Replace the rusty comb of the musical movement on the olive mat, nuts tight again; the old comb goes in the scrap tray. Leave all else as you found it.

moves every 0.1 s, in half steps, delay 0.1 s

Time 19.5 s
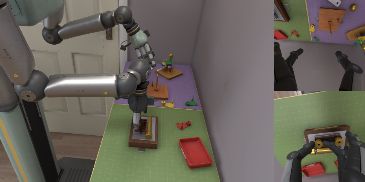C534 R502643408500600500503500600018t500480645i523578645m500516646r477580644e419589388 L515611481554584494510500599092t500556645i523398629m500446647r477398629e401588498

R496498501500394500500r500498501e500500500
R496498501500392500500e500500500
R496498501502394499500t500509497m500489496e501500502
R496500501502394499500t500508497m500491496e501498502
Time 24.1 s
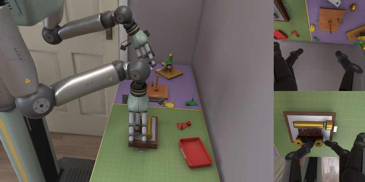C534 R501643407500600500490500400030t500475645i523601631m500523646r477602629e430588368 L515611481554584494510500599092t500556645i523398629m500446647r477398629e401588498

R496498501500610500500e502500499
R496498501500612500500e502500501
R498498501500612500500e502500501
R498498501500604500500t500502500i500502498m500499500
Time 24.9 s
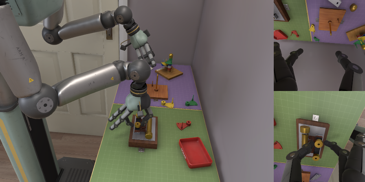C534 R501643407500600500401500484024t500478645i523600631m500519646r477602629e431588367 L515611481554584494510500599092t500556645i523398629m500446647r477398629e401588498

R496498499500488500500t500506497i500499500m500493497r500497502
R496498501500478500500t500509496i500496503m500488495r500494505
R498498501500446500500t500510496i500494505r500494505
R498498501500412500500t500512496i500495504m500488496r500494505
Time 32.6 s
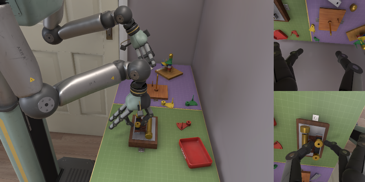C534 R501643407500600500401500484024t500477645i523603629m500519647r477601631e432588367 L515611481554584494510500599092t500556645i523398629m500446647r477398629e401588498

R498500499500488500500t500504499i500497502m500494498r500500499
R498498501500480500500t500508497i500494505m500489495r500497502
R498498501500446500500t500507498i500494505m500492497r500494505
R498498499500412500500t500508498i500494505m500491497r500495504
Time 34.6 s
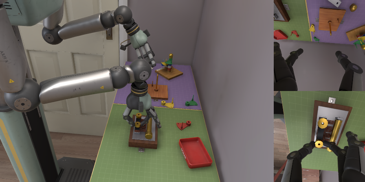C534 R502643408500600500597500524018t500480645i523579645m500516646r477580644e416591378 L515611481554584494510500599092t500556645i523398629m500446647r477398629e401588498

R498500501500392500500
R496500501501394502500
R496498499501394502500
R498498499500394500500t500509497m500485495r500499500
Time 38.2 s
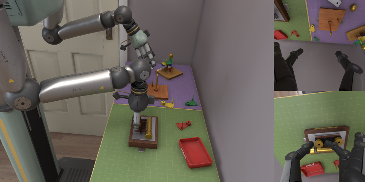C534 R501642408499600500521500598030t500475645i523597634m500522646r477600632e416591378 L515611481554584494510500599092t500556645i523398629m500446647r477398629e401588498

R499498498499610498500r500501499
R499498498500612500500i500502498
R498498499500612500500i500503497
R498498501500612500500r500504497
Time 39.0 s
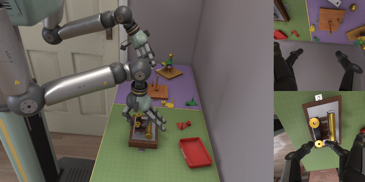C534 R502642407500600500595500469030t500475645i523600631m500523646r477603629e421590372 L515611481554584494510500599092t500556645i523398629m500446647r477398629e401588498

R498498499498610501500e531494485
R498498499498610501500
R498500499500610500500
R496498499500610500500
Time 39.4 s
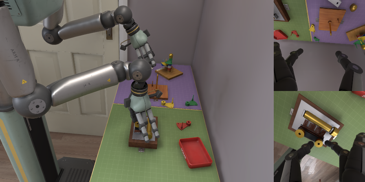C534 R502642407500600500541500409030t500475645i523600631m500523646r477603629e427589369 L515611481554584494510500599092t500556645i523398629m500446647r477398629e401588498

R496498501499610498500
R498498501499612498500e517496495
R498498501500612500500e506498500
R496500501501610502500e501500502
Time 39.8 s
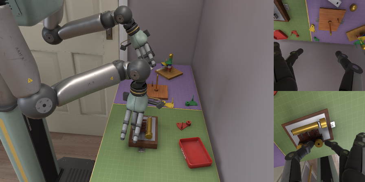C534 R501642407500600500460500408030t500475645i523600631m500523646r477603629e431588367 L515611481554584494510500599092t500556645i523398629m500446647r477398629e401588498

R496500501500610500500e501500502
R496498501500610500500e500500500
R498498501500604500500t500502500i500502498m500499500
R498498499500562500500t500505500m500496500
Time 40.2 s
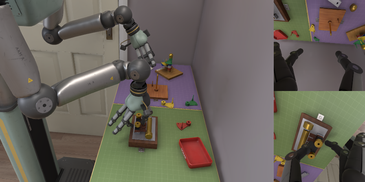C534 R501642407500600500405500467030t500475645i523600631m500523646r477603629e431588367 L515611481554584494510500599092t500556645i523398629m500446647r477398629e401588498

R499498498500516500500
R498498499500494500500t500505500i500503497m500496500
R498500501500490500500t500502499i500503497m500497499r500499501
R498500499500488500500t500505498i500501499m500493497r500495504
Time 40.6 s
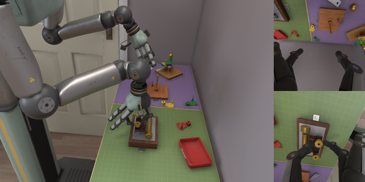C534 R501642407500600500402500481022t500478645i523599632m500519646r477603629e433588367 L515611481554584494510500599092t500556645i523398629m500446647r477398629e401588498

R496498499500480500500t500509496i500497502m500488495r500494505
R498498499500446500500t500508497i500495504m500490496r500494505
R498498499500412500500t500509497i500495504m500490497r500494505
R498498501500396500500i500497502m500490496r500494505
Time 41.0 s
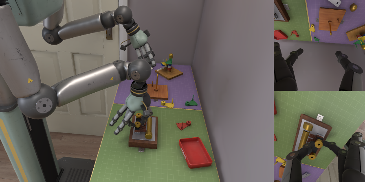C534 R501643407499600500412499453019t500479644i523593637m500516645r477597634e431588367 L515611481554584494510500599092t500556645i523398629m500446647r477398629e401588498

R498498499500394500500i500498502r500493505
R498498499502394499500t500511497i500498501m500488496r500493504
R498498499502392499500i500498501r500496503
R498498501500392500500r500495503
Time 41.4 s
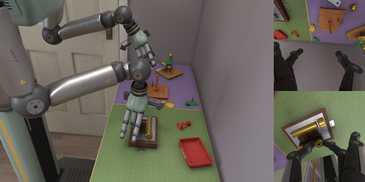C534 R501643407499600500471500404018t500480644i523589640m500516645r477588640e425590369 L515611481554584494510500599092t500556645i523398629m500446647r477398629e401588498

R498498501500392500500r500494503
R498498499502392499500r500498501
R498498499502392499500t500509497m500487495r500498501
R498498499500394500500r500497502
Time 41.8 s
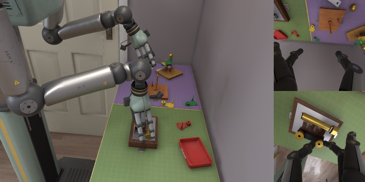C534 R502642407500600500549500413018t500480645i523584643m500516646r477585642e421590372 L515611481554584494510500599092t500556645i523398629m500446647r477398629e401588498

R498500499500394500500
R498500499500392500500
R498498501502394499500r500500499
R498498501502392499500
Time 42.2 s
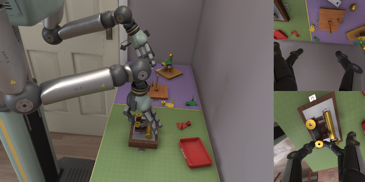C534 R502642407500600500596500474018t500480645i523584643m500516646r477581644e418591375 L515611481554584494510500599092t500556645i523398629m500446647r477398629e401588498

R498498499500392500500r500500499
R498498499500392500500r500497501
R498500501500394500500
R498500501500394500500
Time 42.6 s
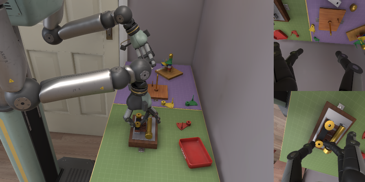C534 R502642408500600500586500552018t500481645i523584643m500517646r477580644e416591378 L515611481554584494510500599092t500556645i523398629m500446647r477398629e401588498

R496498501500394500500
R496498501501394502500
R498500501501392502500
R498498501502394499500
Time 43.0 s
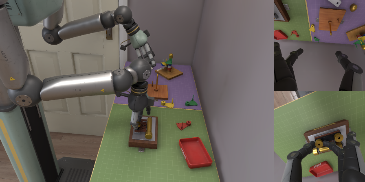C534 R502642408500600500523500597018t500480645i523584643m500516645r477578645e417591383 L515611480554584494510500599092t500556645i523398629m500446647r477398629e401588498

R496498501502394499500
R496500501500394500500
R498498501500394500500
R498498499500396500500e503498503
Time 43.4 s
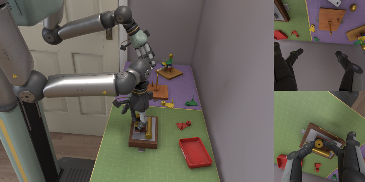C534 R502642407500600500446500584018t500480645i523584643m500516645r477578645e418590388 L515611480554584494510500599092t500556645i523398629m500446647r477398629e401588498

R498498499500392500500e498500494
R498496499500394500500e499500496
R498496501500398500500e501500502
R498496501502416499500e500500500
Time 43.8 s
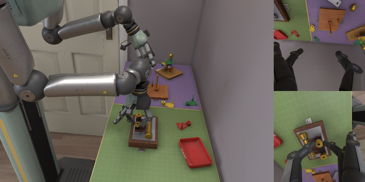C534 R501642407499600500402500521018t500480645i523584643m500516645r477578645e418590388 L515611481554584494510500599092t500556645i523398629m500446647r477398629e401588498

R498494501502438499500
R498496499499468498500
R498498499499488498500
R498498499500498500500
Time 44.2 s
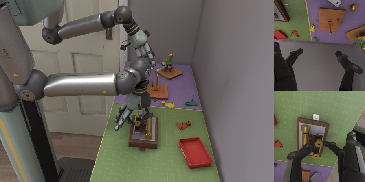C534 R501642407500600500402500482018t500480645i523584643m500516645r477578645e418589389 L515611481554584494510500599092t500556645i523398629m500446647r477398629e401588498

hold
hold
hold
Re497502488
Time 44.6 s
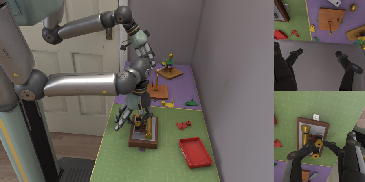C534 R501641407500600500402500482018t500480645i523584643m500516645r477578645e418589389 L515611481554584494510500599092t500556645i523398629m500446647r477398629e401588498

hold
Re494504485
R499492498
R498482499
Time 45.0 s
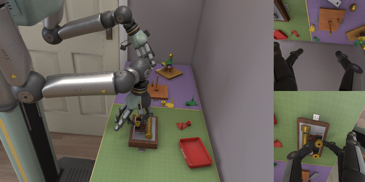C534 R501641407500600500402500482018t500480645i523584643m500516645r477578645e417590387 L515611481554584494510500599092t500556645i523398629m500446647r477398629e401588498

R485474490500504500500
R466470476500510500500
R441482458500516500500
R422500443500520500500
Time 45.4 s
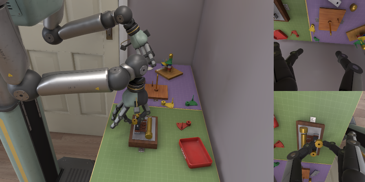C534 R497636404500600500401500487018t500480645i523584643m500516645r477578645e413590389 L515611481554584494510500599092t500556645i523398629m500446647r477398629e401588498

R413518433500522500500
R413532433500522500500
R429552445498520501500
R445572459498516501500
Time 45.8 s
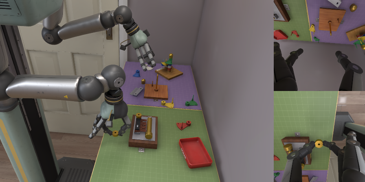C534 R479641390500600501400500503018t500480645i523584643m500516645r477578645e394589387 L515610481554584494510500599092t500556645i523398629m500446647r477398629e401588498

R466576474
R486566487500502500500
R497546497
R498526501m500489496
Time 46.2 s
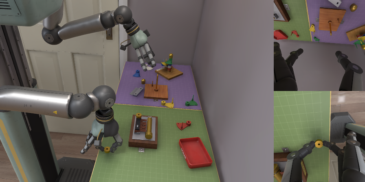C534 R473656385499600500400500509018t500480645i523584643m500516645r477578645e388588374 L515610480554584494510500599092t500556645i523398629m500446647r477398629e401588498

R499510502t500504499i500502499m500495499
Rt500499500i500501500m500500501
Rm500501500
Rt500499500
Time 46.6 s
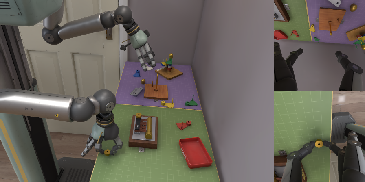C534 R473659386500600500400500509020t500479645i523584643m500517646r477578645e388588371 L515611481554584494510500599092t500556645i523398629m500446647r477398629e401588498

Rt500499500i500499500m500500499
Rt500498500i500503498m500502500r500504498
Rt500496500i500502499m500504500
Ri500501500r500504498
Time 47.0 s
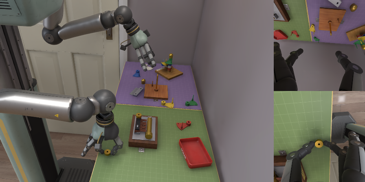C534 R473659386499600500400499509024t500478645i523585642m500519646r477580644e388588371 L515611480554584494510500599092t500556645i523398629m500446647r477398629e401588498

Ri500508495m500503500r500510494
Rm500502500r500515491
Ri500513490m500502501r500515490
Rr500512492
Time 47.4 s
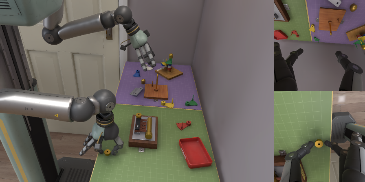C534 R473659386500600500400500509030t500475645i523592638m500522646r477592637e388588371 L515611480554584494510500599092t500556645i523398629m500446647r477398629e401588498

Rr500507494
Ri500505496r500505496
hold
Rr500504497
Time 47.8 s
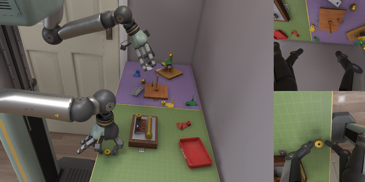C534 R473659386500600500400500509032t500474645i523601631m500524647r477600632e388588371 L515611480554584494510500599092t500556645i523398629m500446647r477398629e401588498

Ri500501499r500503497
R499500502r500502498
hold
hold
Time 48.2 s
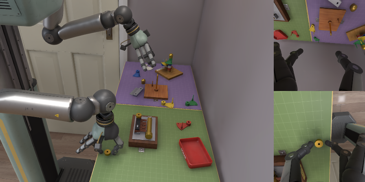C534 R473659386500600500400500509031t500475645i523602629m500524647r477603629e388588371 L515611480554584494510500599092t500556645i523398629m500446647r477398629e401588498

R500486500
R500472500500502500500t500499500m500501500
R499448502500506500500
R499430504500516500500
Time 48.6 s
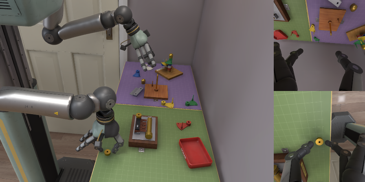C534 R474655386500600500400500510032t500474645i523603629m500524647r477603629e388588374 L515611480554584494510500599092t500556645i523398629m500446647r477398629e401588498

R505440511500548500500e495496528
R511458518498580501500e503500495
R516474519498594501500
R517482518500598500500
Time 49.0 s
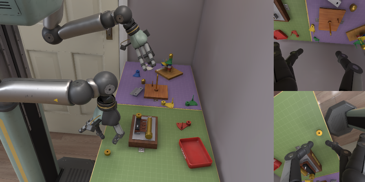C534 R475643389500600500413500550033t500474645i523603629m500525647r477603629e387588380 L515610481554584494510500599092t500556645i523398629m500446647r477398629e401588498

R516488519500598500500
R514488521500598500500
R514488521499596498500
R514488521499598498500
